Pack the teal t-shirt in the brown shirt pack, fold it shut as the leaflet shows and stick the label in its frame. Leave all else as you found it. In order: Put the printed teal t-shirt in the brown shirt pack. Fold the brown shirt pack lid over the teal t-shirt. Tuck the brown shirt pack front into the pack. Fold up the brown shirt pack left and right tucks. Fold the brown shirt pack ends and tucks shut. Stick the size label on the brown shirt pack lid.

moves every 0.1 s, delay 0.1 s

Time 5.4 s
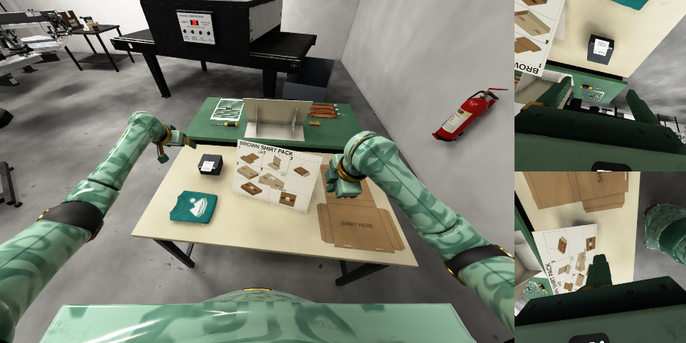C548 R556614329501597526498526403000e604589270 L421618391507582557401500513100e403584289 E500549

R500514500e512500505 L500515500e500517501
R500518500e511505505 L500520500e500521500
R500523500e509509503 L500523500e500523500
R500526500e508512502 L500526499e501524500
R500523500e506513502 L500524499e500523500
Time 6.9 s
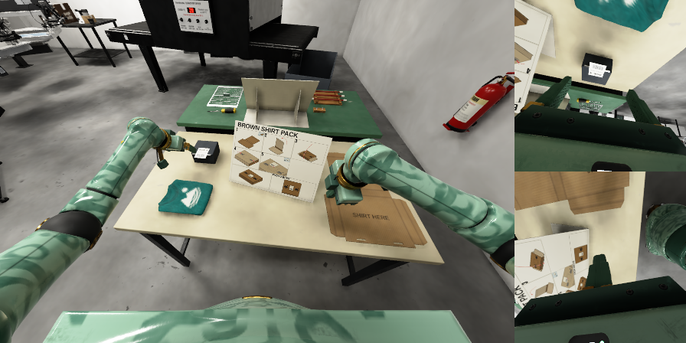C548 R556616325501597526498526403000e614578270 L421620387507582557401500512100e403588285 E500549

R500518499e503515503 L500519499e498521501
R500520499e503516503 L500520499e499522501
R500520500e503516503 L500519500e499522502
R500520500e503516504 L500520500e498522502
R500520500e503517504 L500520500e498522502
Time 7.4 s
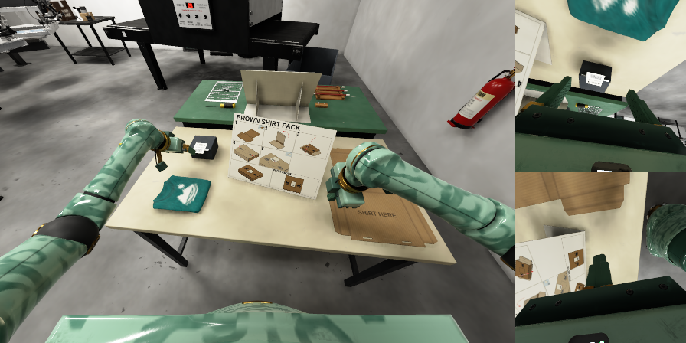C548 R556616323501597526498526403000e615575269 L421620384507582557401500512100e402588283 E500549

R500520500e503517504 L500520499e498522501
R500519499e503516504 L500519499e498522502
R500518499e503516504 L500519499e497522502
R500519500e503517504 L500520500e497522502
R500520500e503517504 L500520500e498522502
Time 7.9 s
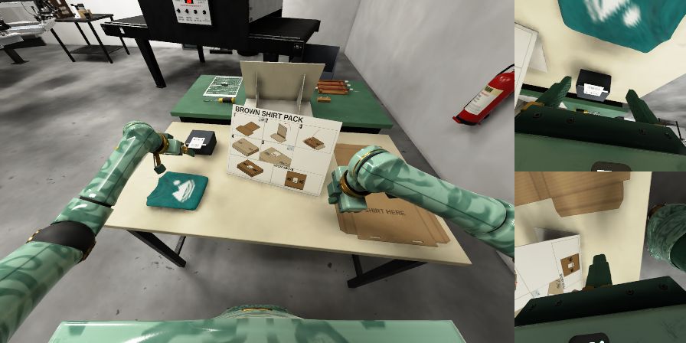C548 R556615319501597526498526403000e617573268 L421620381507582557401500512100e400590280 E500549

R500519499e503516504 L500518500e497522502
R500518499e504515505 L500517499e497522502
R500516500e504514506 L500515499e496521503
R500512500e504511506 L500512500e496518503
R500507499e503506504 L500506500e497511502
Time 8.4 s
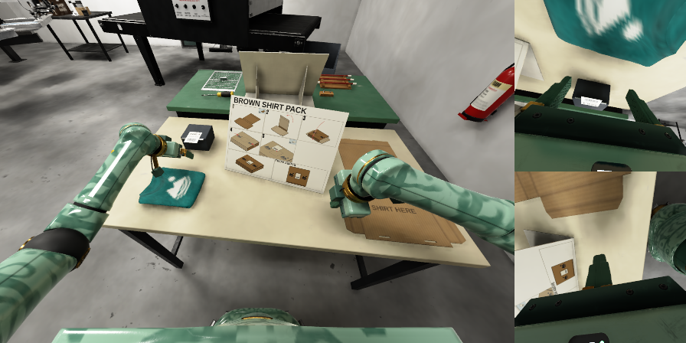C548 R556614315501597526498526403000e619570267 L421618376507582557401500512100e398590277 E500549

Re502500502
R500500499
hold
hold
L503513505500501500500
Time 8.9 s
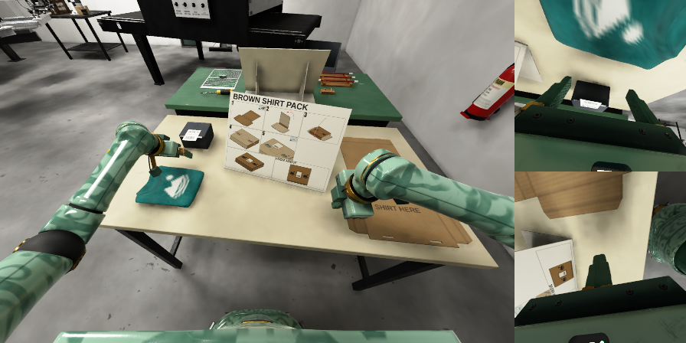C548 R556613314501597526498526403000e619568267 L421617376507582557401500512100e398589276 E500549

L506525510500502500500
L505528508
L502526503
L500525499
L500523499
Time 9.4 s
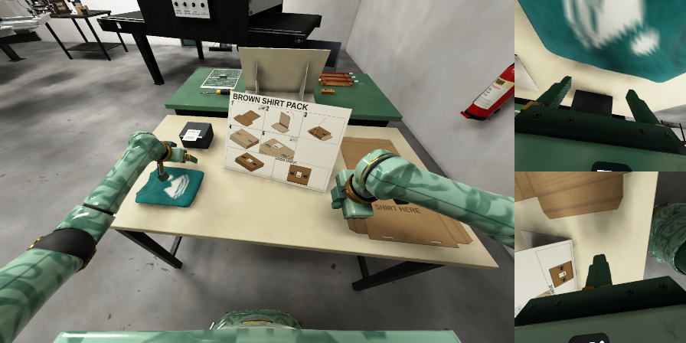C548 R555613314501597526498526403000e619568267 L422629379508582557401500514100e402592277 E500549

L500514499
hold
hold
hold
L500500500
hold
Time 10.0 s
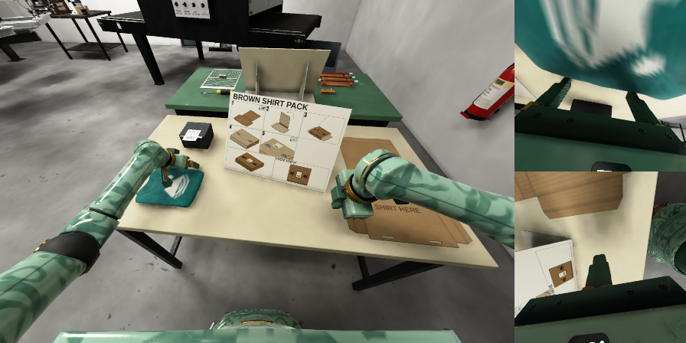C548 R556613314501597526498526403000e619568267 L422634379508582557401500514100e403593276 E500549

L500501500
L500502500
L500503499
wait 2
L499499491
L497496481499500500500
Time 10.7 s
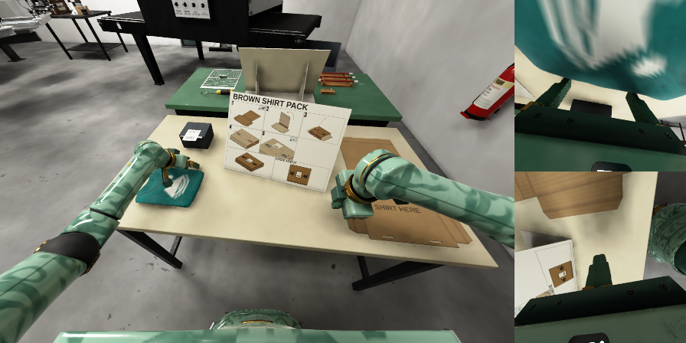C548 R555613314501597526498526403000e619568267 L422635378508582557401500514100e402593275 E500549

L495496470496500500500
L495498462493499501500
L495501459492499501500
L494501459492499500500
L493502458492499500500
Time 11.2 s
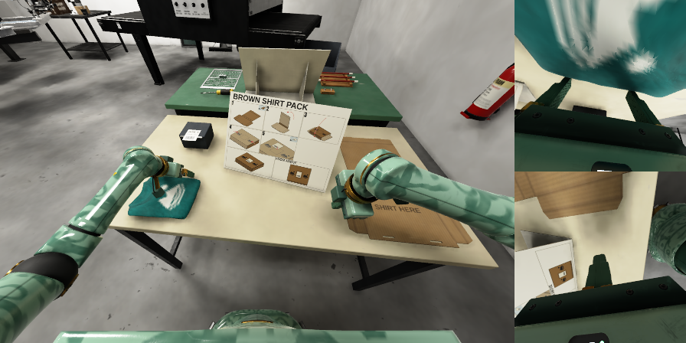C548 R555613314501597526498526403000e619568267 L420633361506586550401500513100e392595263 E500549

L494502459492499501500
L496502469
L498501481497500500500
L499501490
L500499496499500500460
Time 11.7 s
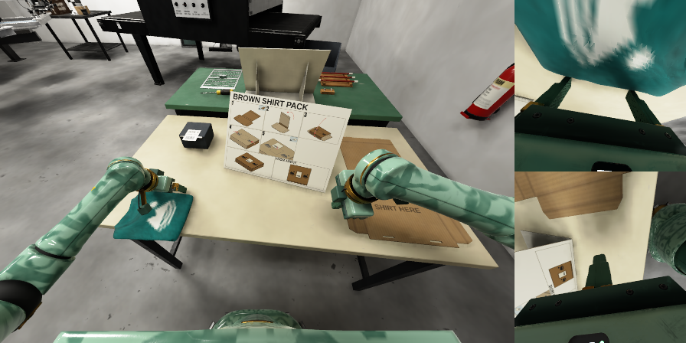C548 R555613314501597526498526403000e619568267 L417633346505590543401499512100e386594256 E500549

L500490500
L500478502501501500500
L499478495508509499500
L498485487516517499500
L498489482521521499500
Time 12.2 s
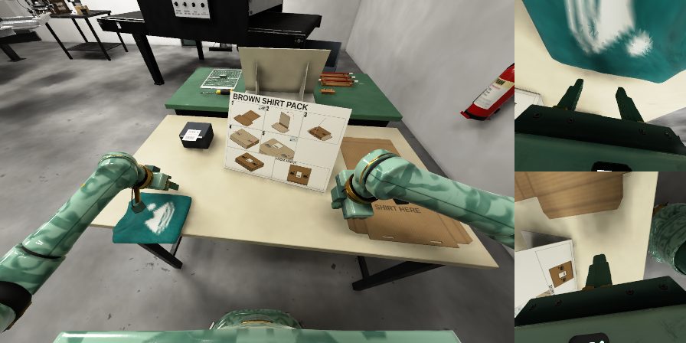C549 R555613314501597526498526403000e619568266 L417626343509587548402499520060e380590249 E500549

L499490480522523499500
L499490480521523499500e481483452
L498491480521522499500e484479458
L498492479521521499500
L498493479520520500500e477457479
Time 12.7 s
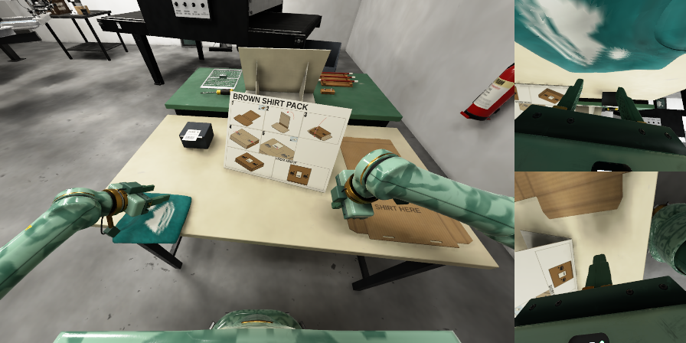C548 R555613314501597526498526403000e619568267 L416621333536563569418486556060e369579226 E500549

L497495477519519505500
L495498474518517512500e486464485
L496500471517516516500e505499468
L497501468516517518500
L497501467516517518500
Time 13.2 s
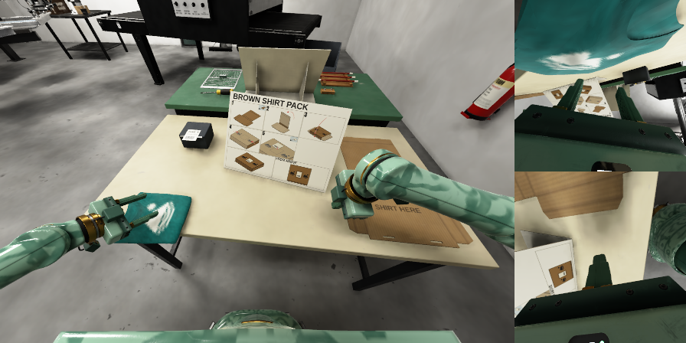C548 R555613314501597526498526403000e619568267 L414620319550548572446453570060e367569212 E500549

L497501467517517517500
L496501467517517517500
L497501467516517517500
L497502467516517517500
L497502468516517516500
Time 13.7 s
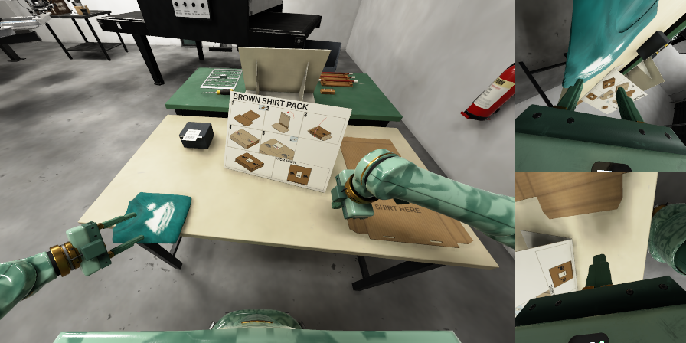C548 R556613314501597526498526403000e619568267 L412620301558544569488421560060e383580191 E500549

L499502478511512511500
L500501491
hold
L500500500500500500500
hold
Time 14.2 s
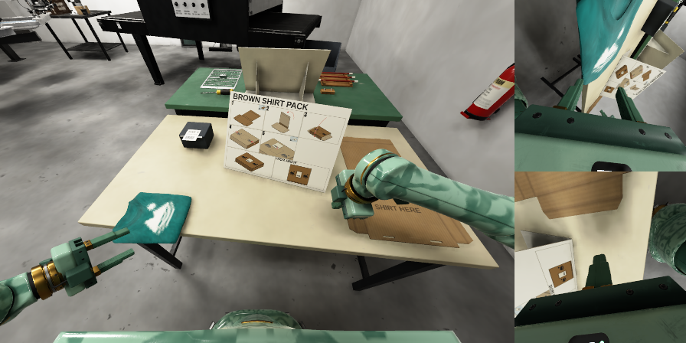C548 R556613314501597526498526403000e619568267 L411620294561543567506414550060e387582187 E500549

L500501500
L498516503500499500500e502507505
L496534508500498500500
L497532513500498500500
L499520517
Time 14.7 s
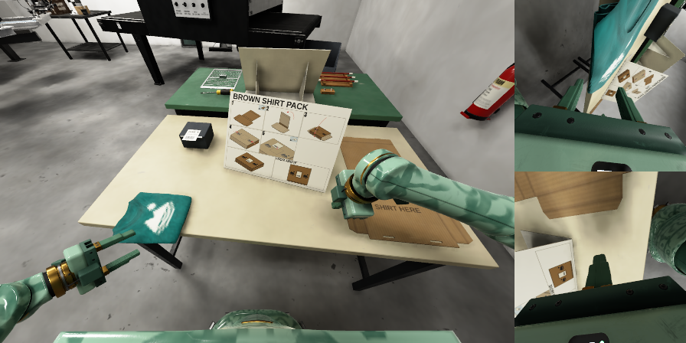C548 R556613314501597526498526403000e619568267 L410631297560542568505413549060e389588191 E500549

L501512519
L501508519
L500504513
L500501505
hold
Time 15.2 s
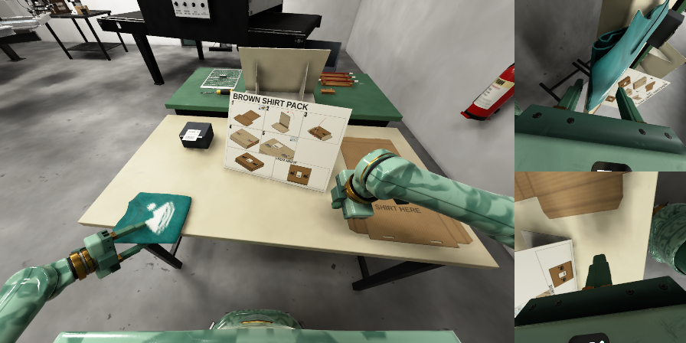C548 R556613314501597526498526403000e619568267 L410635305560542568505413550060e388592199 E500549

L500500500500500500460
L500500500500500500460
L500499500500500500460
L500500499500500500490
L500506499498500500490
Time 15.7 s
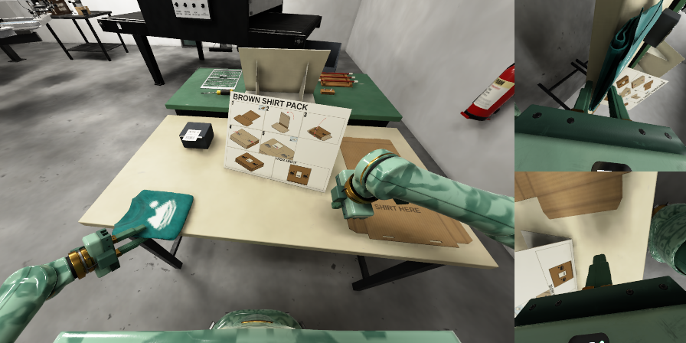C548 R555613314501597526498526403000e619568267 L410633306560541569504412548029e388592199 E500549

L500506499497500501490
L500505500497500501490
hold
L501505500
L501499502
L501491504
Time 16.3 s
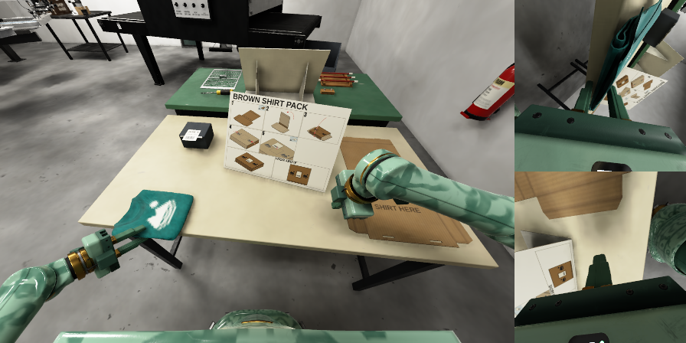C548 R555613314501597526498526403000e619568267 L410633305560541569504412548028e388592198 E500549

L501486505498500501490
L501482505499500500490
L502475509502501500491
L503470515506501499491e492496508
L504468519509501499491
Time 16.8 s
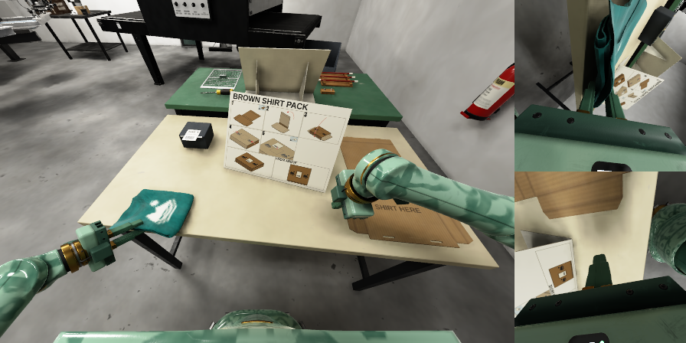C548 R556613314501597526498526403000e619568267 L411623309560540569505412547019e383588200 E500549

L504467519510501499500
L505466519510501499500
L507465519509501499500
L511464520506501499500
L514462521
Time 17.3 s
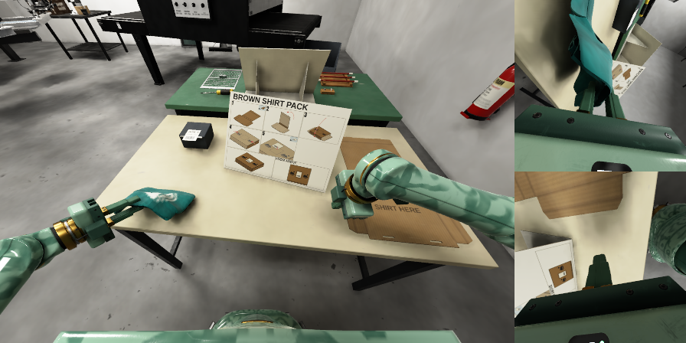C548 R556613314501597526498526403000e619568267 L414605320562528573504405532018e381589208 E500549

L517461522501499500500e475480524
L518461521
L513473514
L505489505
hold
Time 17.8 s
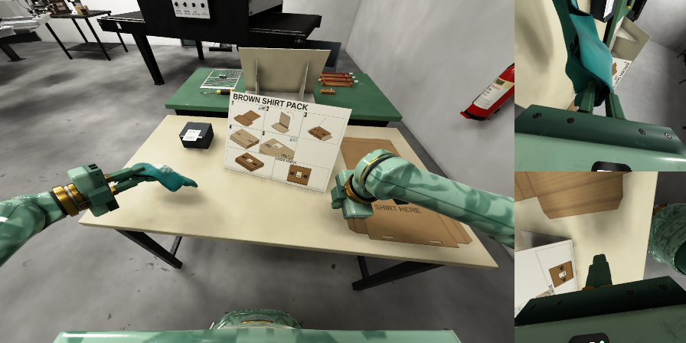C548 R555613314501597526498526403000e619568267 L422588329561527574504405531018e371581218 E500549

hold
L500500499500499500500
hold
B500499500
B500495500
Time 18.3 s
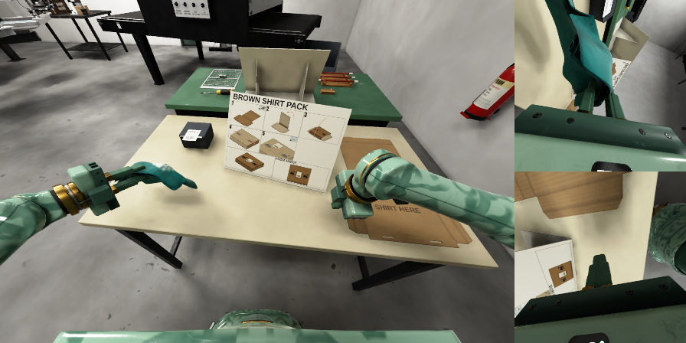C548 R555613314501597526498526403000e619568267 L422588329561527575503405531018e371581218 E500549

B499490500
L502499500 B499483500
B499477500
B499471500
B498466500
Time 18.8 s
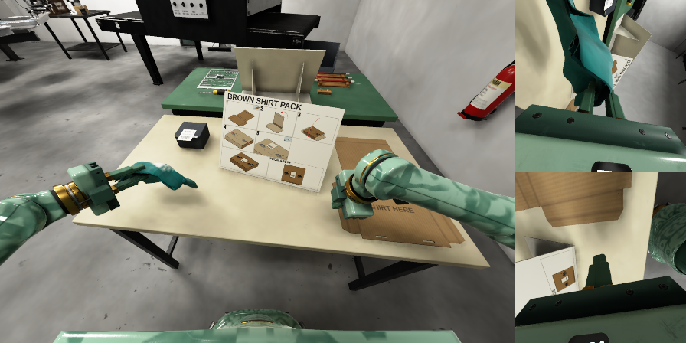C548 R556613314501597526498526403000e621568267 L422588329561527575503405531018e373581218 E500549

B498460500
B498455499
B497451499
B497448500
B497445500
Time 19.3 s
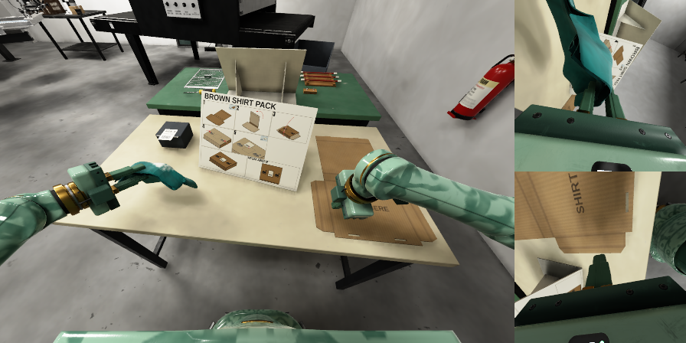C548 R556613314501597526498526403000e622568266 L422588329561527575503405531018e374581218 E500549

B497443500
B497441499
B497439499
B497439500
B497439500
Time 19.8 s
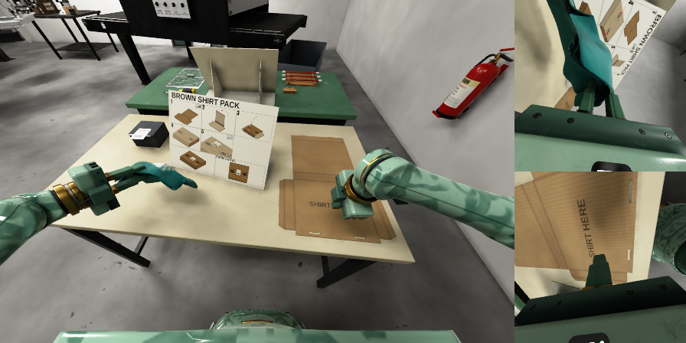C548 R556613314501597526498526403000e622568267 L422588329561527575503405531018e374581218 E500549

B497440499
B497442499
B497445500
B497448500
B497451500
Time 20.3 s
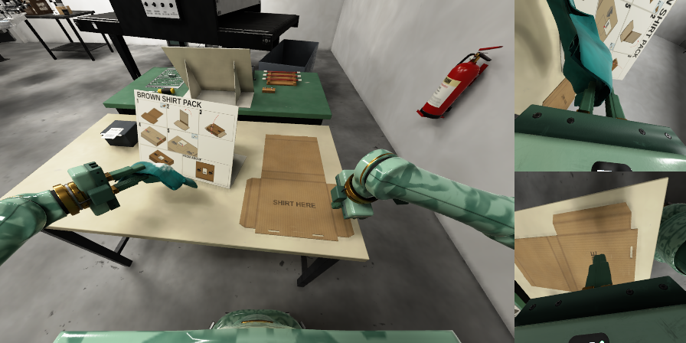C548 R555613314501597526498526403000e621568266 L422588329561527575503405531018e374581218 E500549

B498455500
B498460500
B498465499
B499471499
B499477500
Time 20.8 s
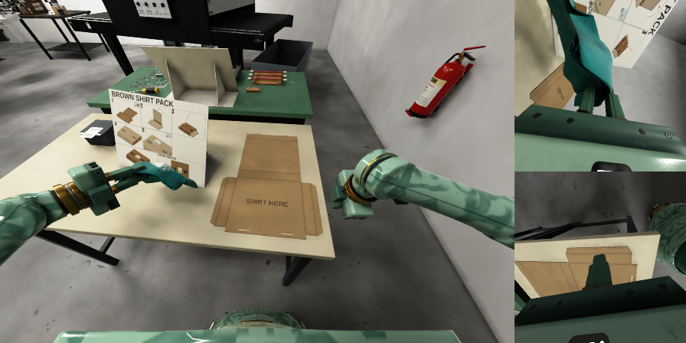C548 R555613314501597526498526403000e620568267 L422588329561527575503405531018e372581218 E500549

B499482500
B499488500
hold
hold
hold
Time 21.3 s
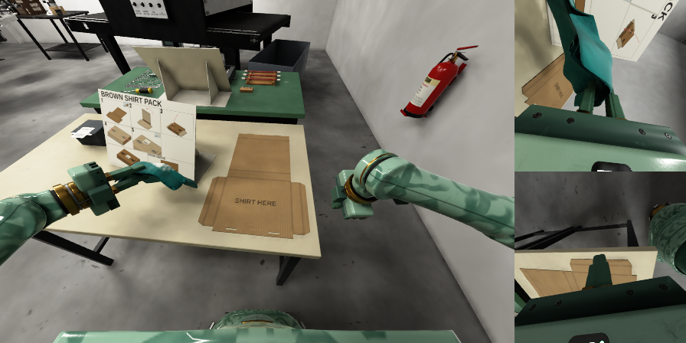C548 R555613314501597526498526403000e619568267 L422588329561527575503405531018e371581218 E500549

hold
hold
L523501501
L545502502e500505518
L555502502500501500500e511521522
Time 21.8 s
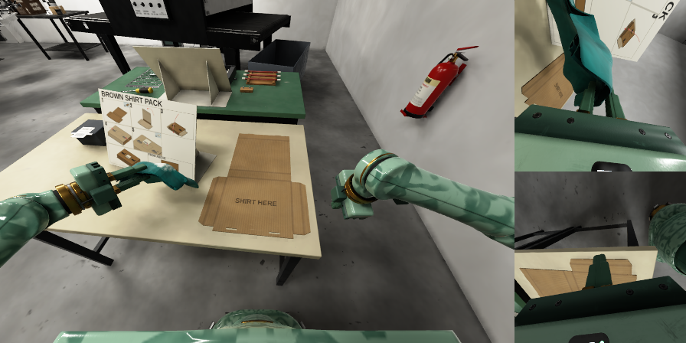C548 R556613314501597526498526403000e619568267 L429588330561527575503405531018e371581222 E500549

L556501502499501500500e526537523
L555501502e537543523
L555501502e543543523
L555502503e547539524
L554503506e550533524
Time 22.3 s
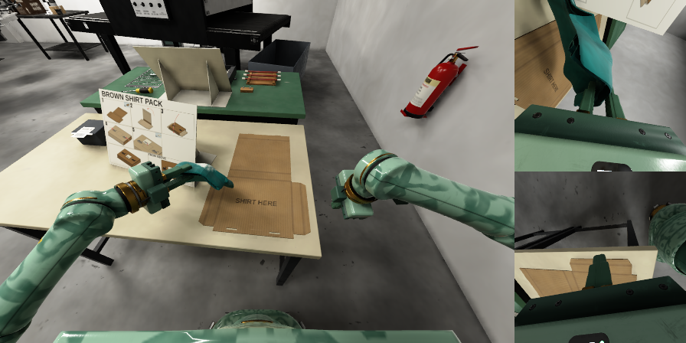C548 R556613314501597526498526403000e619568267 L458590331561528574504405532018e391603234 E500549

L552504509499501500500e550526524
L550506512498501500500e550521525
L548508515497500500500e549516524
L547509517e547511522
L544509515498500500500e543506518
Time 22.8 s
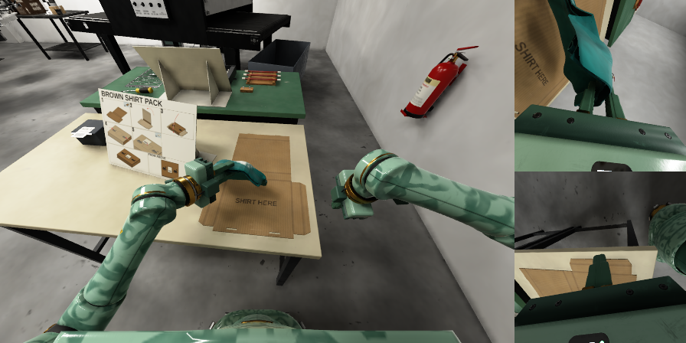C548 R555613314501597526498526403000e619568267 L485593337561530573504406535018e418613246 E500549

L538511512497500500500e536503513
L525514506496500500500e523502505
L512517499496500500500
L503518495496500501500
L499519492495500501500
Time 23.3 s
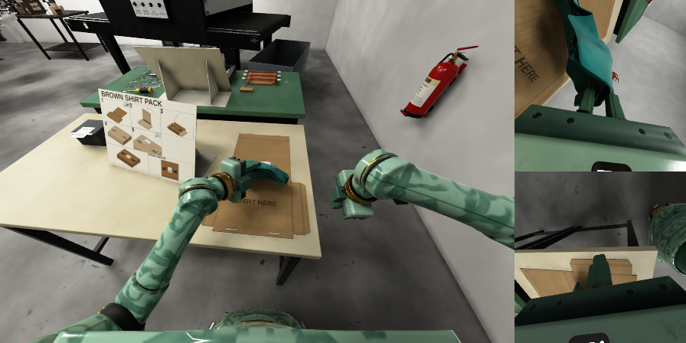C548 R555613314501597526498526403000e619568267 L500600341561534571504409540018e429615248 E500549

L498521484494500501500
L498522477494500500500
L498520477494500500500
L498517482495500500500
L499516485495500501500e500502485
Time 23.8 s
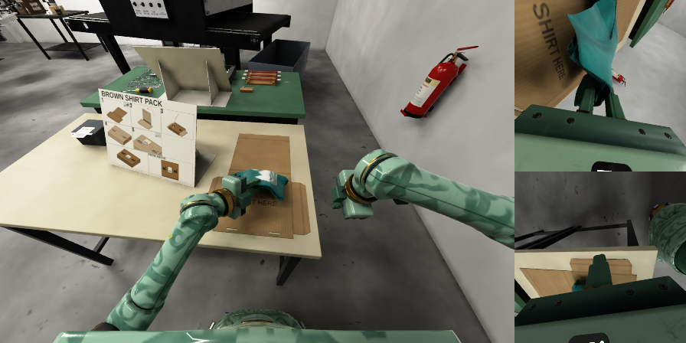C548 R555613314501597526498526403000e619568267 L499611331561542567506413550018e426616239 E500549

L499517485495500501500e500501486
L498521483494500500500e498501484
L498525482493500500500e496500483
L498523484494500500500e496499485
L499519486495500501500
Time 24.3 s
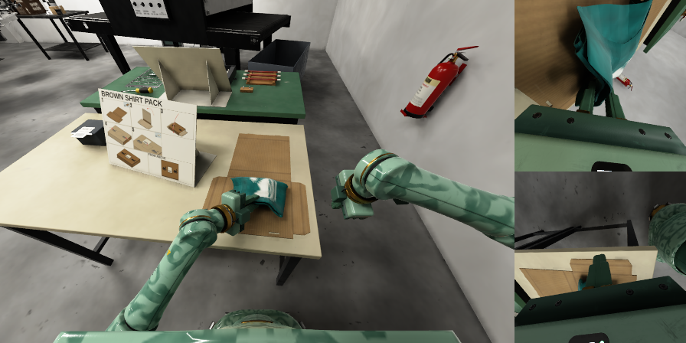C548 R556613314501597526498526403000e619568267 L498623323560550562506419559018e425616231 E500549

L499514491496500501500
L500508496
L500504498499500500500
L500501499
hold
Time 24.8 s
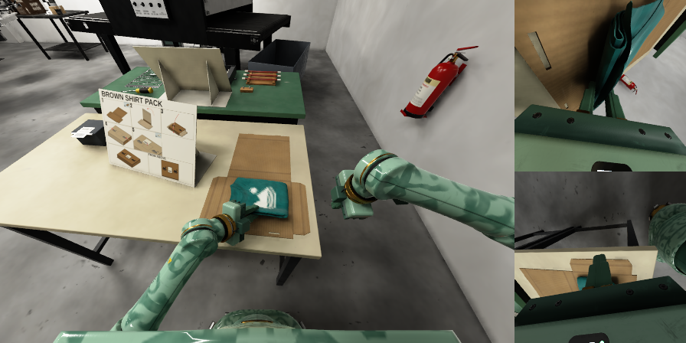C548 R555613314501597526498526403000e619568267 L497628320560553560507422562018e424616229 E500549

hold
L499501499498500500515
L498502498497500500500
L497504498497500500500
L497502497498500500500
L495500490
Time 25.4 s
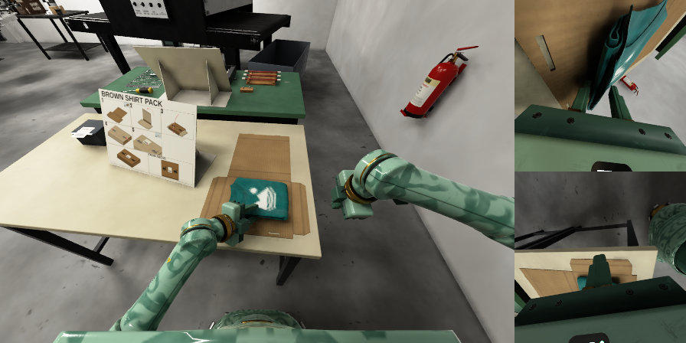C548 R555613314501597526498526403000e619568267 L497629319560555558507424564033e423616229 E500549

L493499482499500500500
L492499478
L491498478
L491497479e490496479
L489495482e490495481
